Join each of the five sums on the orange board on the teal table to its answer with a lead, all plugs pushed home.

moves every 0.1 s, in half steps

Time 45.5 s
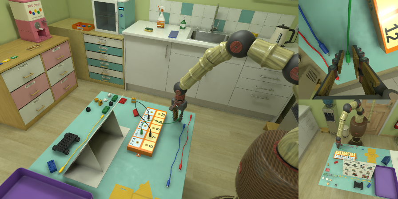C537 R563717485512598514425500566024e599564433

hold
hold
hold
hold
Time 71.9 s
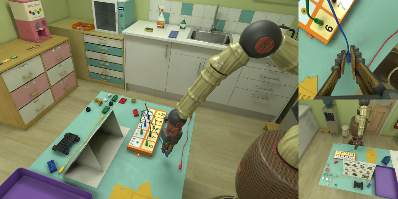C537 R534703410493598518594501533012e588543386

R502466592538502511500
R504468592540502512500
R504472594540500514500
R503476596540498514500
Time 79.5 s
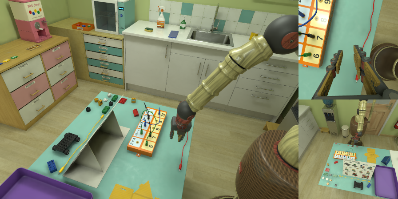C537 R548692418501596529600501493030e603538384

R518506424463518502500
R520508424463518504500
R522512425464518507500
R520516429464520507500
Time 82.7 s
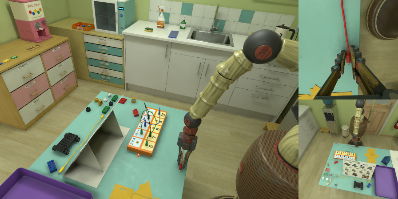C537 R556718397495598483595499468012e596552395

hold
hold
hold
R494478504510498497500
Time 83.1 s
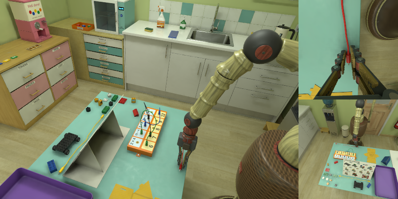C537 R556717397495599484595499468012e596552395

R486456510521498495500
R474450508528496493500
R465456503529494491500
R453460501531492490500
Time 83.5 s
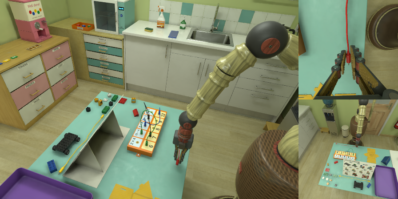C537 R549708399501600503596500472012e593544387

R446460503535492491500
R441460505537492491500
R440462507539492492500
R439464506539492492500
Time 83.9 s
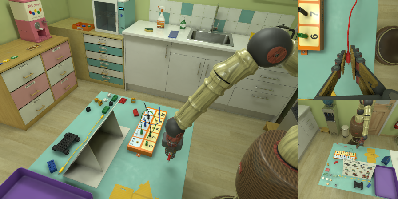C537 R536701399507595530597500478012e589545375

R437466506539490492500
R435470503538490494500
R437474504540490495500
R439476506540488495500
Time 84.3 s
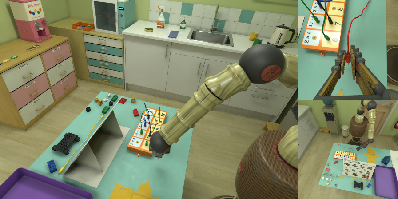C537 R522695400509582556599499485012e582553365

R437480506539488497500
R437484506539488498500
R436488508539486498500
R439490513539486498500
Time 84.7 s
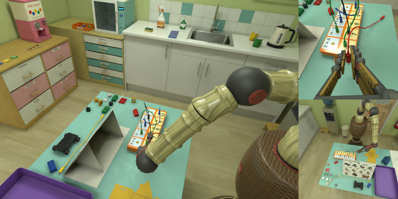C537 R508693401505563577600499494012e573567357

R442494516538488500500
R449498527538488500500
R457502538540488501500
R471508553540490501500
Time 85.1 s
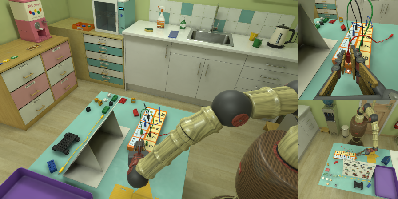C537 R498693407500542591600500500012e567584353

R484516571537490502500
R494520574531492502500
R499522563525496502500
R500514542516498501500
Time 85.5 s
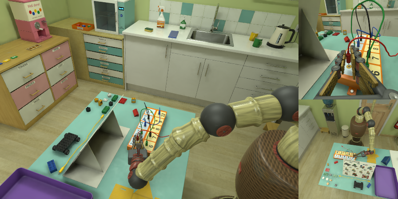C537 R495699422496519598600500504012e563600358

R502504518
hold
hold
hold
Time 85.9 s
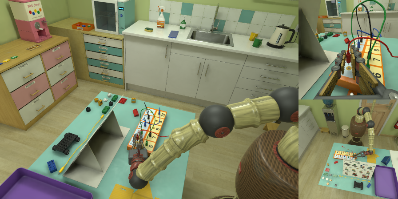C537 R495699423495517598600500505012e563603359

hold
hold
R501496504
hold
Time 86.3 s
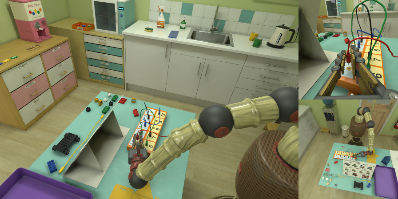C537 R495699423495518598600500505012e563603360

hold
hold
hold
R503504499
R504512499502500501500
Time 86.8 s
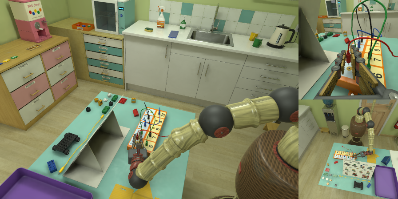C537 R495700423495518598600500505012e563604360

R504512499
R504508499
R502504501500498500500
R504502501
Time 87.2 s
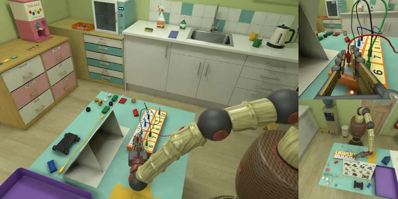C537 R495702423495516599600500505012e562607359

R504506501
R503508503
R503508503
hold
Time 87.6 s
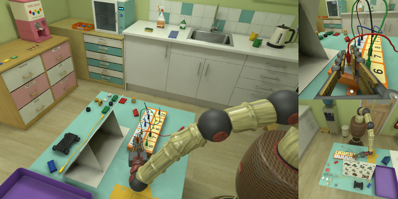C537 R495703423495516599600500505012e562608359

hold
R503508503498500499500
R503512503
R503514503
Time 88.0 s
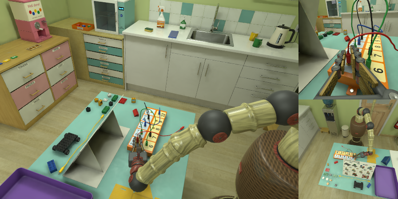C537 R495704423495516599600499505012e562609359

R504514501
R504518501
R503522503
hold
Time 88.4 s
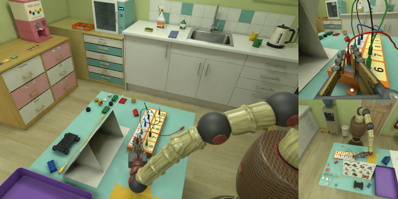C537 R495705423495514599600500505012e562612359

R505520504
hold
hold
hold
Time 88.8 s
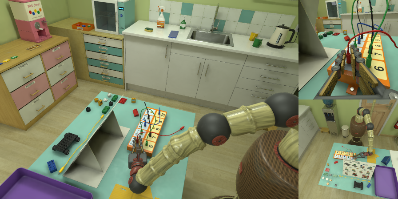C537 R495706423495515599600500505012e562612359

R503504503
R503496503496500501511
R503494503
hold
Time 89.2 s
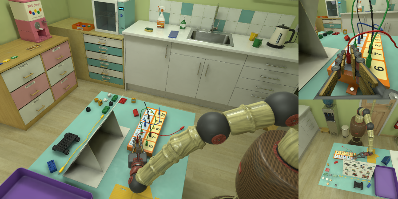C537 R495706423495516599600499505012e562611359

hold
hold
hold
hold
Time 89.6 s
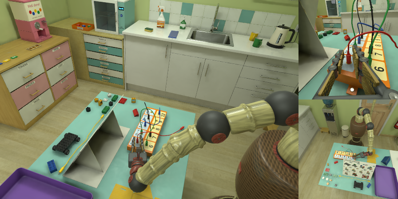C537 R495706423495516599600500505023e562610359

hold
R502494494498500499507
R503482465487500500500
R507466437475500500500
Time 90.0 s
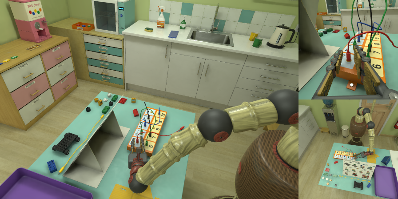C537 R495704418495523597600500505030e562606358

R516456429468502500500
R525458441465506498500
R536466468462512500500
R546472497462518500500
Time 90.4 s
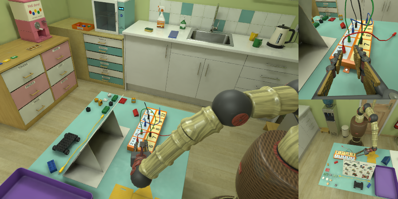C537 R500697408498544590600501502030e567584354

R556478521464520500500
R559480537465522503500
R565484550467524503500
R569486558469526504500
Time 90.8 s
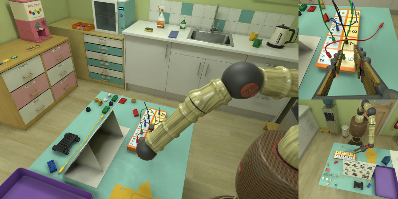C537 R514693416511567573599501484030e573567365

R572490563469526504500
R571492565470526507500
R571496565470526509500
R573498565471524509500
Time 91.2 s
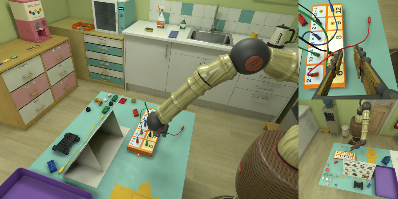C537 R529693430519583553594500465030e581555380

R573500565473524512500
R573504563473524512500
R573506563473524512500
R573508565474524514500
